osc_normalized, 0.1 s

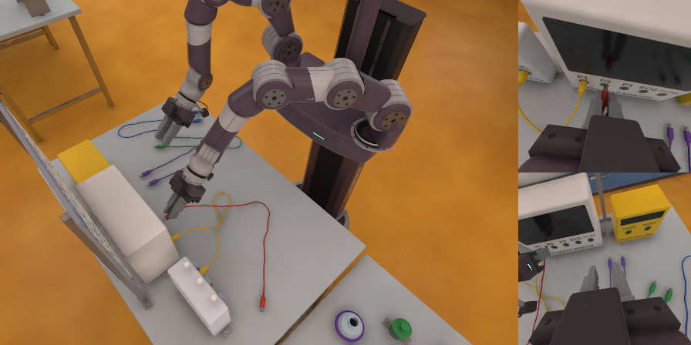R 476 -292 187, 75 0 -67, -1 -100 -1, 28. L 596 -93 111, 73 0 -69, -1 -100 0, 13. Base. Camera 745 424 966, -42 -42 -80, -73 68 2

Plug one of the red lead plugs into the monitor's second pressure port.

[0.000, 0.000, 0.000, 0.000, 0.000, 0.000, 0.41, 0.000, 0.003, -0.002, 0.000, 0.000, 0.000, 1.00, 0.000, 0.000, 0.000]
